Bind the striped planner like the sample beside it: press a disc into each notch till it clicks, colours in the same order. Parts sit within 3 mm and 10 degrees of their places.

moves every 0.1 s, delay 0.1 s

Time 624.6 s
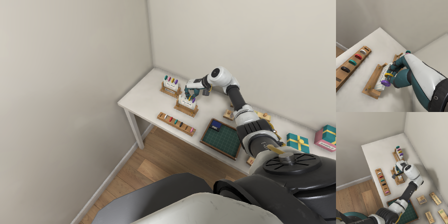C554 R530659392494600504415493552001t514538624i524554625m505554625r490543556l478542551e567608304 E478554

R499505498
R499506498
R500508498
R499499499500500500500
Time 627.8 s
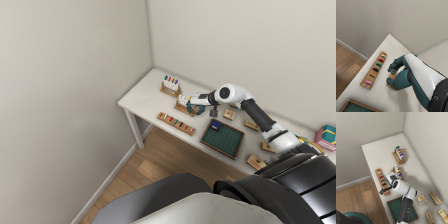C554 R531656358494600504415493552016t515531624i524562625m506562626r490541565l479540558e594605278 E478554

R500543484l500499501
R499538494
R499528498
R499514500
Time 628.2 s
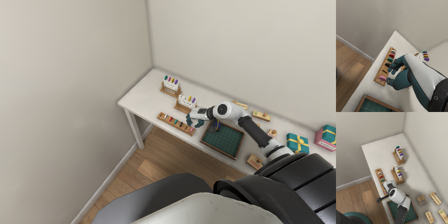C554 R532672353494600504415493552016t515531624i524562625m506562626r490541565l478539559e589612272 E478554

hold
hold
hold
R499507499
R499515499m500499500
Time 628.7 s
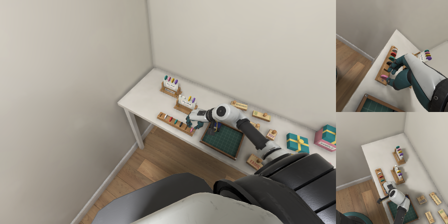C554 R532673353494600504415493552016t515531624i524562625m506562626r490541565l478539559e588613272 E478554

R499518499t501505499i499498500m500497499
R499513500t500504500i500496500m500495500
R500508500i500495500m500495500
R500504500t500502501i500495500m500495500
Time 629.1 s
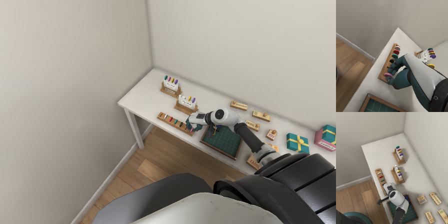C554 R532680353494600504415493552008t515535624i524559625m506557625r490541565l478539559e585616271 E478554

Rt500503500i500495500m500495500
Rt500504500i500495500m500495500
Rt500500499i500495500m500500499
R499498500t501508498i499497499m499497498
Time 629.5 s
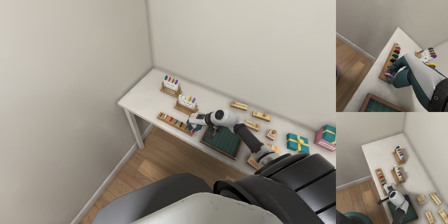C554 R532680353494600504415493552004t515535625i524554626m507554626r490541565l478539559e585616271 E478554

R499492499t502516494i498495497m499493496r500500497l501501498
R499484499t502521492i497492496m499490496
R499471499i498491496r500500497l501501497
R499460501i498490496m500490495r500500497
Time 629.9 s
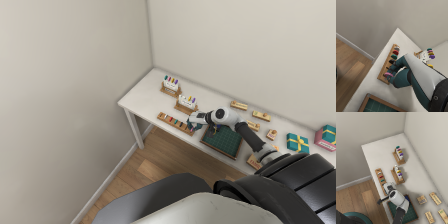C554 R532672353494600504415493552001t515538624i523555625m506554625r490541562l479540556e588613272 E478554

R498450505l500500498
R497447510r500500497l500500498
R495452523
R492462536t501518493m498491495r500501497l500501498
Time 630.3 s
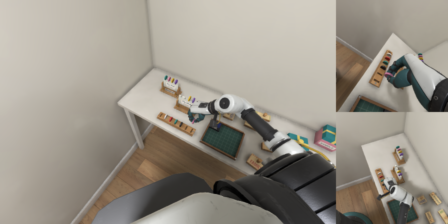C554 R531655358494600504415493552001t516538624i523555625m508553625r490541559l479540554e594605279 E478554

R490478548
R489490554r500501498l500501498
R489497556
R489499555r499501498l500501498
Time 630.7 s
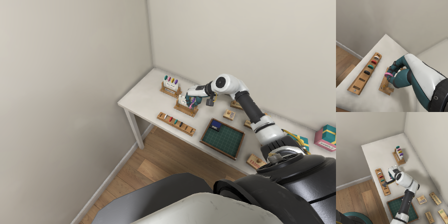C554 R528650378494600503415493552001t516538624i523555625m507553625r490542557l478542552e579609294 E478554

R489502550
R491507542
R494511526501500499500
R498513511
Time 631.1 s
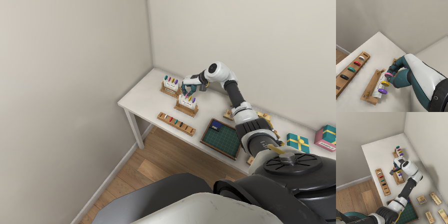C554 R524653395494600503415493552001t516538624i523555625m507553625r490542556l478542551e565606307 E478554

R500510502
hold
hold
hold
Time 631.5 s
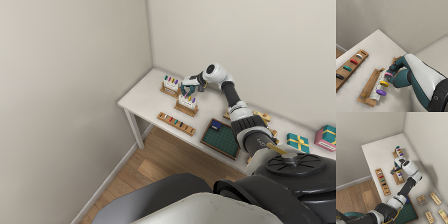C554 R524656396494600504415493552001t516538624i523555625m507553625r490542556l478542551e563606308 E478554

Rt501523491i498487495m499488494r500501500
R500500499t501524490i497487494m499488493
R500502499t501525489i497487494
R500503499m497487493
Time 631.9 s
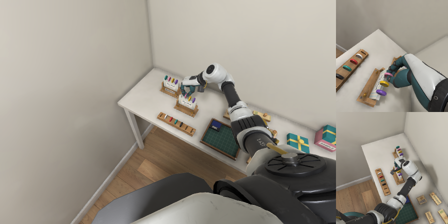C554 R524656396494600504415493552001t515538624i523554625m509553625r490543556l478542551e563607308 E478554

R499503499
R499504499
R499504499
R500504499
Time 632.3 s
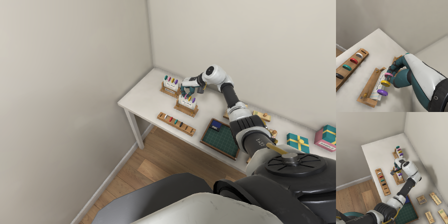C554 R524659396494600504415493552001t515538624i524554625m506554625r490543556l478542551e562607308 E478554

R500504498
R500505498
R500507498
R500510498
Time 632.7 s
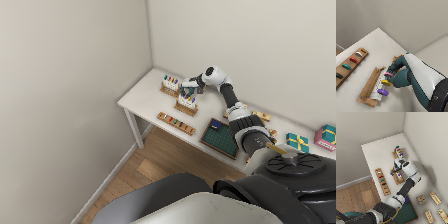C554 R524659397494600504415493552000t515538624i524554625m506554625r490543556l478542551e562607309 E478554

R500498499
R500498499
hold
hold
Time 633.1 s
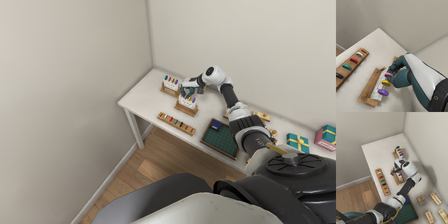C554 R524659396494600503415493552001t515538624i524554625m506554625r490543556l478542551e562607308 E478554

hold
hold
R500498499
R500496499
hold
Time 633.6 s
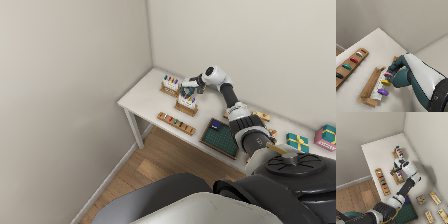C554 R524659396494600504415493552001t515538624i524554625m506554625r490543556l478542551e562607308 E478554

R500496499
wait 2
R499497499t501513496i498494498m499493497
Rt499500500i500499500m500499500
R499498500t500498500i500502500m500502500
R499498500t500496500i500504500m500504500
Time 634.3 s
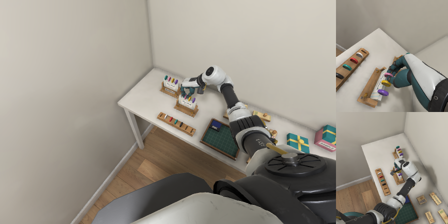C554 R524659396494600504415493552004t515536624i524555626m506555626r490543556l478542551e562607308 E478554

Rm500504499
Ri500503500
R499493498t499497500
R499487496t499495500i500503500m500504500r500499501l500499501
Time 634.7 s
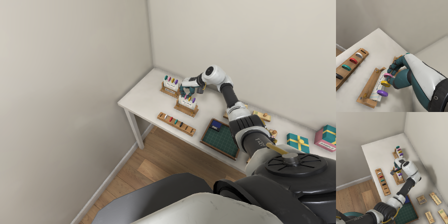C554 R524658396495600504415494552010t515534624i524559625m506559625r490543556l478542551e562607308 E478554

R496480490t499495500i500503500r500499502l501497503
R491478481t500499500r500498506l501497506
R485483468r500499504l500499504
R480491458i500501500l500500502
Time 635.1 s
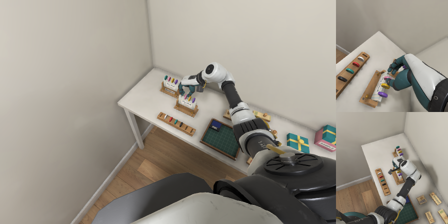C554 R521651390495600504415493552016t515531624i524562625m506562625r490541561l478539556e566609303 E478554

R478499452r500498503l501500502
R479505454l501500502
R481518460r500499503
R484530467r500500502l500500502
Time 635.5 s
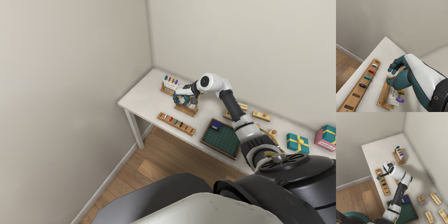C554 R513654372495600504415493552016t515531624i524562625m506562625r490539564l479539558e571616291 E478554

R490538478
R494539488r500501501
R497534496r500501501
R499525499
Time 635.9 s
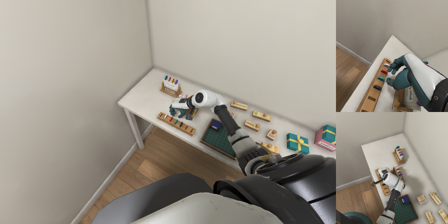C554 R510669366494600504415493552016t515531624i524562625m506562625r490540565l478539559e567621284 E478554

R499512500
hold
hold
hold
R500507499
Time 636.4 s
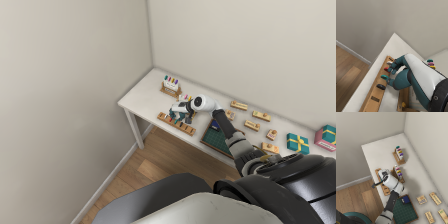C554 R510673366494600504415493552016t515531624i524562625m506562625r490540566l478539559e566622284 E478554

R500515499
R500518499t501505499i499497499m500497499r500500499
R499513500t500504500i500496500m500495500r500500501
R499507500
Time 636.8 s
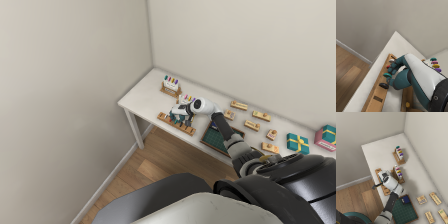C554 R510679367494600504415493552011t515534624i523560625m506560625r490540566l478539559e564622283 E478554

R499503499t500502501i500497501m500496501r500500501
Rt500503500i500496500m500495500
Rt500504500i500495500m500495500
Rt500505500i500494500
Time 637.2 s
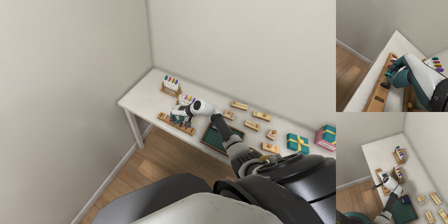C554 R510680367494600504415493552004t515536625i524556626m506555626r490540566l478539559e564623283 E478554

R499498499t500501500i500498500m500498499
R500492499t501509497i499497498m500495497r500500498
R500484499t502517493i498494496m500492495r500500497l501500497
R500470500t502521491i498491496m499491495r500500497
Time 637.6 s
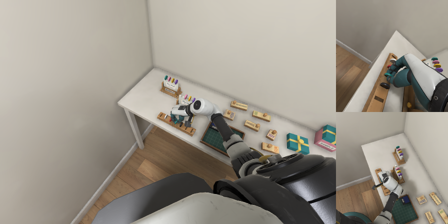C554 R510678366494600504415493552002t515537624i524555625m507554625r490540565l479539558e565622283 E478554

R499458500t502519492r500500497
R500448505i498490496m499490495r500500497l501500498
R502445511r500500497l501500498
R506452525i497490496r500500497l500500498
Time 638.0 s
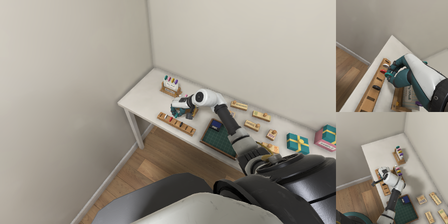C554 R511659369494600504415493552001t516538624i524554625m507554625r490540561l479539555e570618287 E478554

R510464538r500500497l500500498
R513479549
R513492553r500501498l500501498
R512502550
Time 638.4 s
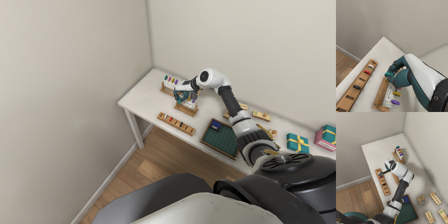C554 R516650386494600503415493552001t516538624i523555625m507554625r490540558l479540553e565611302 E478554

R510507543
R507511527r499501499l500501499
R503513511
R501510502
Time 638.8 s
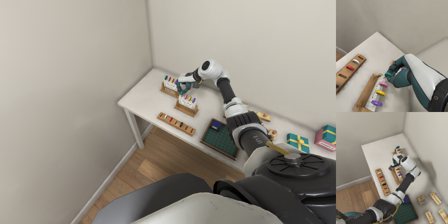C554 R519654398494600503415493552001t516538624i523555625m507554625r490541557l478541551e559605311 E478554

Rt501519493r500501499l500501499
hold
hold
hold
Rt502522491i498489496m499489495r500501500
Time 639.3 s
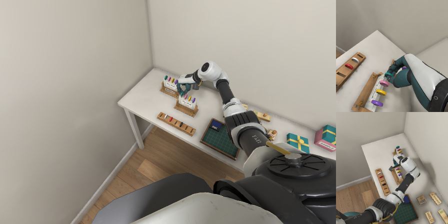C554 R519656399494600504415493552001t515538624i523555625m507554625r490542556l478542551e558605311 E478554

R499499498t503525489i497487495m498487494
R499501498m498487493
R499502499
R499504499i498486494
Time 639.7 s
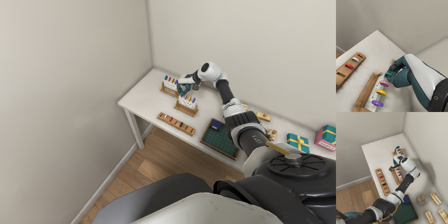C554 R519656399494600504415493552001t515538624i523555626m505553625r490543556l478542551e558605311 E478554

R499504499
R499504498
R500504498
R500504498
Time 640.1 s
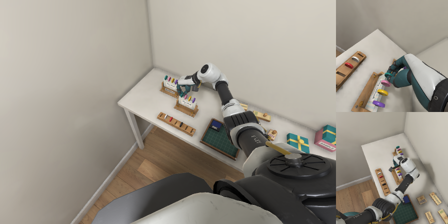C554 R519659399494600504415493552001t515538624i524554625m505553625r490543556l478542551e557606311 E478554

R500505499
R500506498
R500509498
R500498499
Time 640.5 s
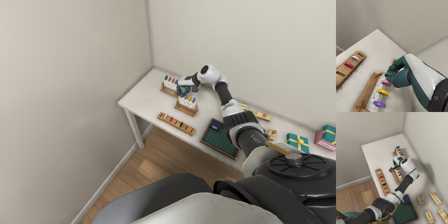C554 R519659400494600504415493552000t515538624i524554625m505553625r490543556l478542551e557605312 E478554

R500498499
hold
hold
hold
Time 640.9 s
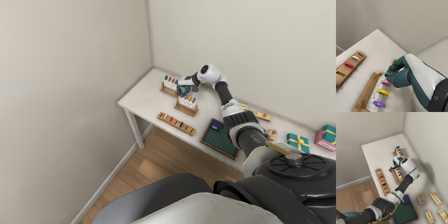C554 R519659399494600503415493552001t516538624i524554625m505553625r490543556l478542551e557605311 E478554

hold
R500497498t501525489m500488494
R500496498
hold
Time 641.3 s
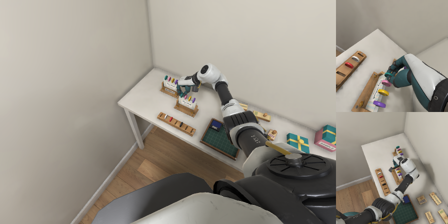C554 R519659399494600504415493552001t515538624i524554625m507554626r490543556l478542551e557605311 E478554

hold
R499496499t501513495i498493497m499494497
Rt500499500i500499500m499500500
R498497499t500498500i500502500m500502500
R498497499t500496500i500504500m500504500
Rt500496500i500505500m500504500
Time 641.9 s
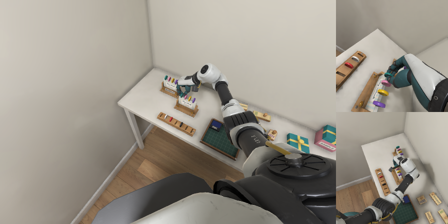C554 R519659399494600504415493552006t515535624i524557626m507556626r490543556l478542551e557605311 E478554

R499496499
R500491498t500497500m500502500
R499483498t500493500i500505500m500507500r500499502l500499501
R495473495t500486500i500511500m500513500l500498504
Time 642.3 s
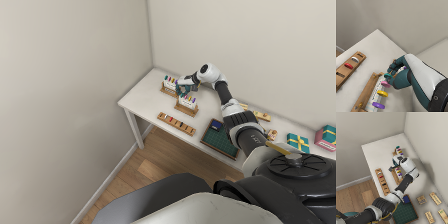C554 R519657399494600504415493552013t515532624i524561626m507559626r490543556l478542551e558605311 E478554

R489466491t500490500r500498506l501497504
R479464483r500499504l501499505
R472467478m500502499
R471474478r500500502l500500503
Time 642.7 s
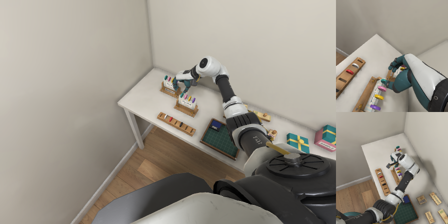C554 R511643394495600504415493552035t515521624i524571626m507572626r490541562l479540556e559607309 E478554

R477481482r500500502
R487489490r500500502l500500502
R495495495r500500502
Rr500500502
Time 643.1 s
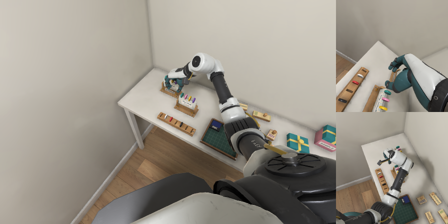C554 R506639390495600504415493552035t515521624i524571626m507572625r490541564l478539559e558609307 E478554

Rl501500501
hold
hold
hold
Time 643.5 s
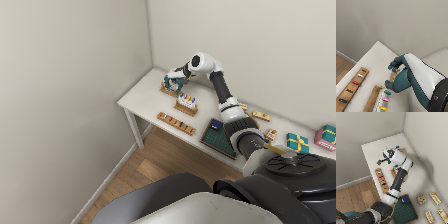C554 R505639389494600504415493552035t515521624i524571626m507572625r490541566l479539560e558609307 E478554

hold
hold
hold
hold
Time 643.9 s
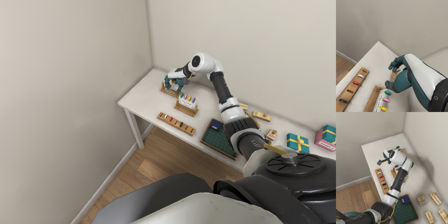C554 R506639390494600504415493552035t515521624i524571626m506572625r490541566l479539560e558609307 E478554

hold
hold
hold
hold
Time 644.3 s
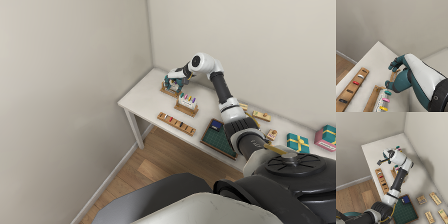C554 R506639390494600504415493552035t515521624i524571626m507572625r490541566l479539560e558609307 E478554

done
